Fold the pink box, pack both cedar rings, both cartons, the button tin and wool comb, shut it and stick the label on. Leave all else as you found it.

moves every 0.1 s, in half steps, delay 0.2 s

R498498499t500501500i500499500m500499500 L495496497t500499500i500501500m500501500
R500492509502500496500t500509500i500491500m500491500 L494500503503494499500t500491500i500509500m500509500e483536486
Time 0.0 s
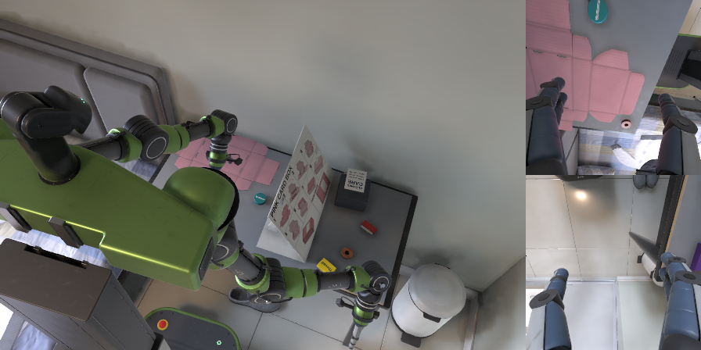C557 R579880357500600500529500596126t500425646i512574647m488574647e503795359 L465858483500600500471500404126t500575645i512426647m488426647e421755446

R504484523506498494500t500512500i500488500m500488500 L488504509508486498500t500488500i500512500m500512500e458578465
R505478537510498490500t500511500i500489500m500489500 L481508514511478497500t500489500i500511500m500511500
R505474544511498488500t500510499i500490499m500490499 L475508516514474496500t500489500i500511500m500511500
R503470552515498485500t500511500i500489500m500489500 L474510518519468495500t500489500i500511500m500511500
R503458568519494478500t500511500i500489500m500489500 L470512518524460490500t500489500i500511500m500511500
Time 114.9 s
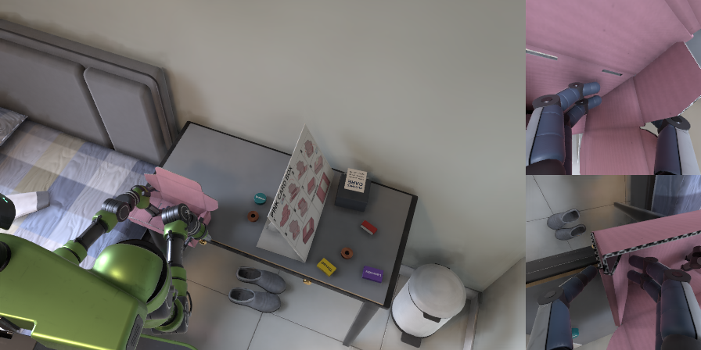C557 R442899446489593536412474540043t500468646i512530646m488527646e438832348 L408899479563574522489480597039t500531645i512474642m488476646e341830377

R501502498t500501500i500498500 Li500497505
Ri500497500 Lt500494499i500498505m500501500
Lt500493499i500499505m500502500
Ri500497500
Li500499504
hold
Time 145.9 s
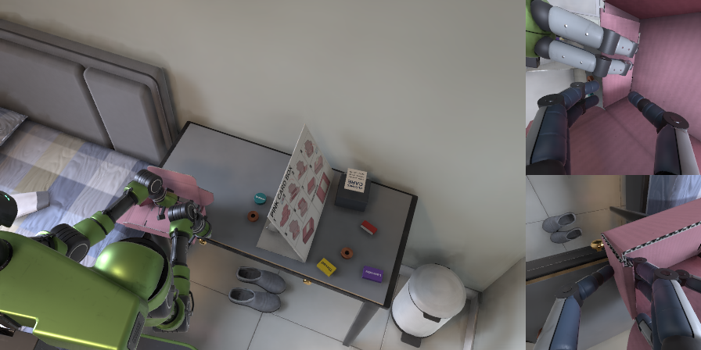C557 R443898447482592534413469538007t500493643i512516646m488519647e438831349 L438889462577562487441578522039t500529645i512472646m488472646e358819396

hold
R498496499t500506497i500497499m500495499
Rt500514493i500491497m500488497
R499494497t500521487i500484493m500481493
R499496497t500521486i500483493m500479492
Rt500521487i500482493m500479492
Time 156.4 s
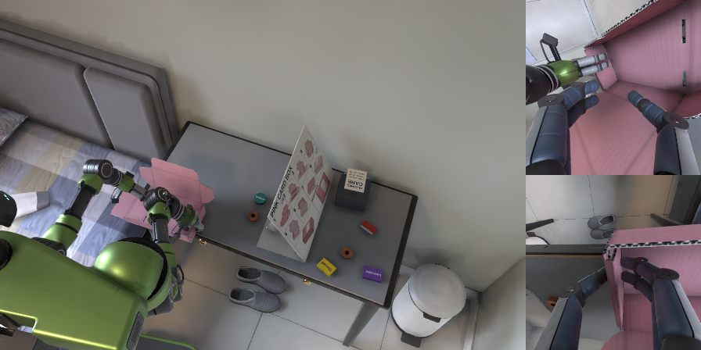C557 R441898450520597510407516534005t500494645i512517646m488517645e432826367 L401877470579557476469570564040t500529645i512472647m488472646e340826389

R501496498499500497500 L470512501558536498500
R502496496503500511500 L467508507561534502500
R505496496508500523500 L463510509561530506500
R505498496511500529500 L459508516563526510500
R505498496511500526500 L462508515553520511500
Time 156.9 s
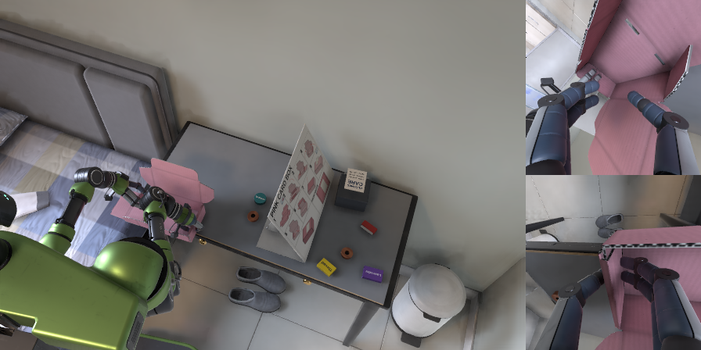C557 R441897449524597508408520534005t500494645i512517646m488517646e430825370 L394880471573565480491539592040t500529645i512472647m488472646e337829383

R504500497508500518500 L475504512535512508500
hold
L496500503
hold
hold
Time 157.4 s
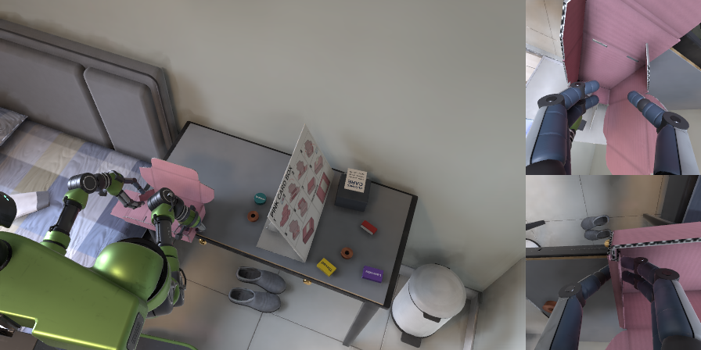C557 R441897449511599513406506535005t500495644i512517646m488517646e433827364 L389881474568573491500512599040t500529645i512472647m488472646e335830377

hold
hold
R499498497 L500498496
R500498496 L501498494
hold
L502500496
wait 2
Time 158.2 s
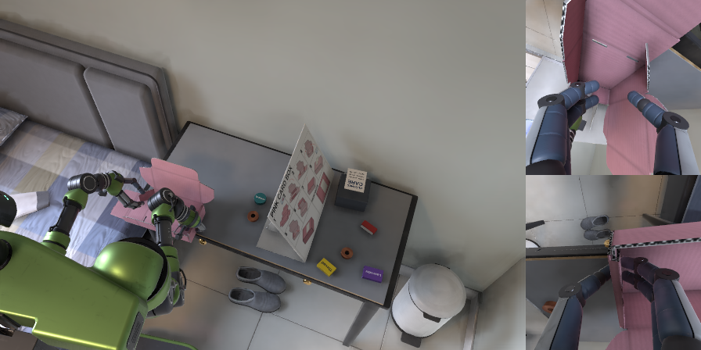C557 R441897449511599514406505535005t500495644i512517646m488517646e433827364 L389881474568573491500512599040t500529645i512472647m488472646e335830376

hold
Li500499500
Lt500511502i500488502m500488502
Lt500537501i500467501m500465501
Lt500559490i500449494m500444492
Lt500557482i500441482m500444485
Lt500540480m500458481
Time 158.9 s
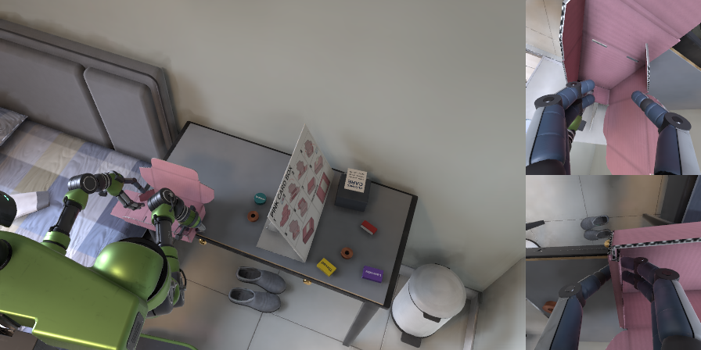C557 R441897449511599514406505535005t500495644i512517646m488517646e433828364 L389882474568573491500512599052t500535647i512466648m488466648e335830376

Li500474485m500477486
hold
Rt500510494
L504502497
L518522496501500498500
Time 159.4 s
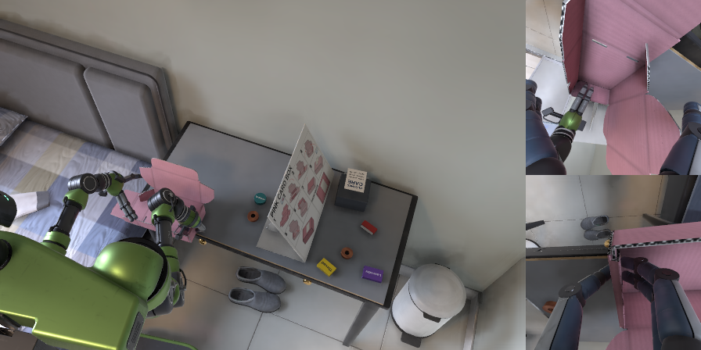C557 R441897449511599514406505535005t500495644i512517646m488517646e433828364 L389882474568573491500512599126t500602628i512399630m488399630e335830376

L533544493500500496500
L544556490
L548556488
L547550485
L543542485
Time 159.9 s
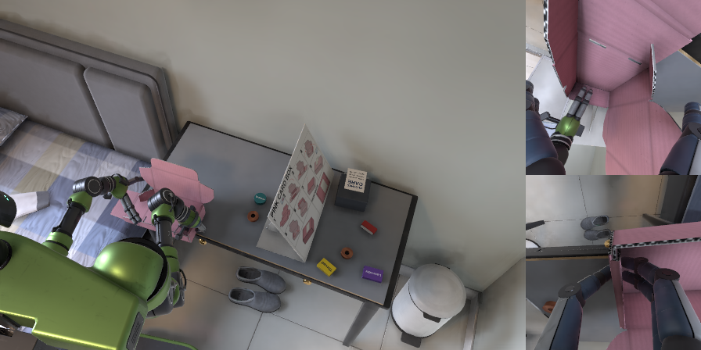C557 R441897449511599514406505535005t500495644i512517646m488518646e433828364 L393887473569572491500512599126t500602627i512398629m488398629e335830377

L530530487
hold
hold
hold
Li500501500
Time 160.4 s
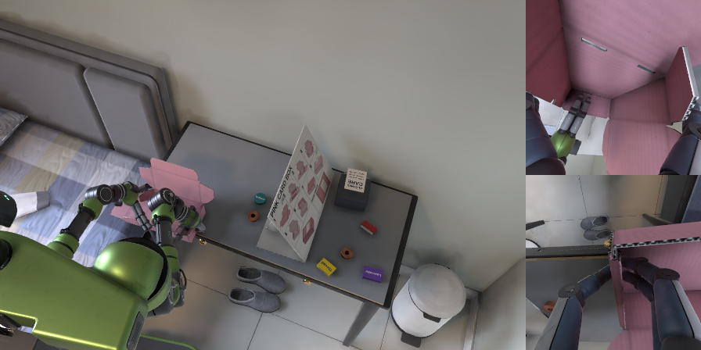C557 R441897449511599514406505535005t500495644i512517646m488518646e433828364 L400895471570571491500512599126t500602627i512397628m488398629e337830379

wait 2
Lt500495504m500505503
L499498497t500487509i500499499m500513508
L500498496t500487509
L498498495t500489507m500498499
Lt500502498i500504503m500501501
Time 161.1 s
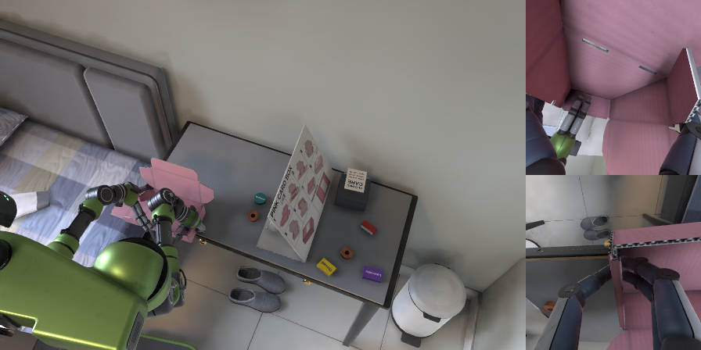C557 R441897449511599514406505535005t500495644i512517646m488518646e433828364 L400895471570571491500512599126t500594633i512400630m488405633e338830378

L498500495t500505497m500502502
Lt500498501i500509506m500508504
L498498495i500507504
L498498495t500496502i500504502m500505502
Lt500496502i500504502m500504502
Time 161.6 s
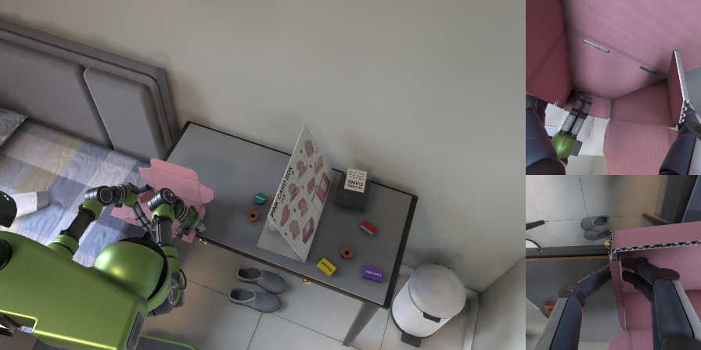C557 R441897449511599514406505535005t500495644i512517646m488518646e433828364 L400895470570571491500512599126t500593634i512404633m488406635e337830378

Lt500495503i500505502m500505503
Lt500494504m500506504
Li500504502
Lt500495503m500505503
L502500496i500503502m500505503
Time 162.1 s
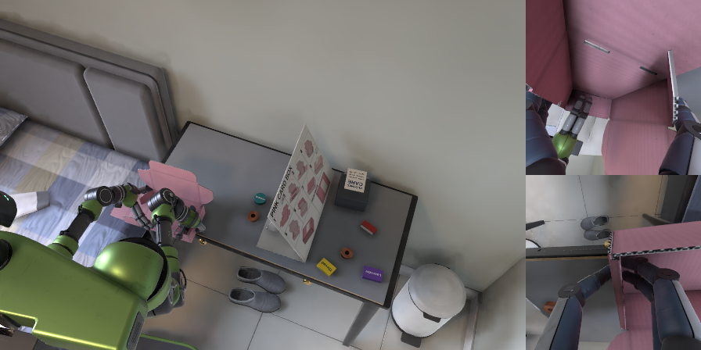C557 R441898449511599513406505535005t500495644i512517646m488518646e433828364 L400895470570571491500512599126t500587637i512413637m488412637e337830377

Lt500495503i500503502m500505503
Lt500494503i500503502m500506503
Lt500493504i500503502m500507504
L502500496t500493504i500504502m500508504
Lt500493503i500505502m500508504
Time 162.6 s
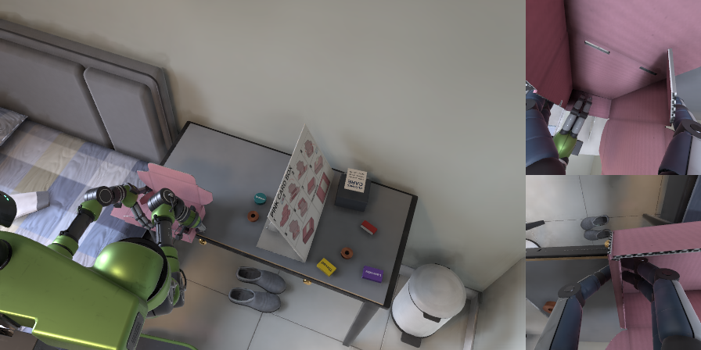C557 R441898449511599513406505535005t500495644i512517646m488518646e433828364 L400895470570571491500512599126t500585639i512416639m488413638e337830377

Lt500492504i500506503m500509505
Lt500491504m500510505
R498498499499500497500 Lt500491504i500505503
R498500499498500495500 Lt500490505i500506503m500511505
R497502501496500491500 Lt500489505i500507503
R497504501497500489500 Li500508503m500512505
R497506501495500488500 Lt500487505i500509504m500513506
